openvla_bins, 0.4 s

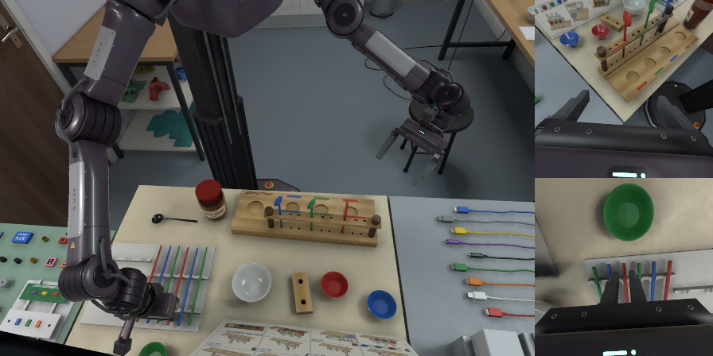R -244 330 769, 10 58 81, -99 -1 13, 16. L 348 -28 859, -51 80 32, -58 -60 55, 110. Base. Camera 831, -9 -63 -77

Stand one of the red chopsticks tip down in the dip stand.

129 140 145 128 128 128 36 128 128 128 128 128 128 255 128 128 128
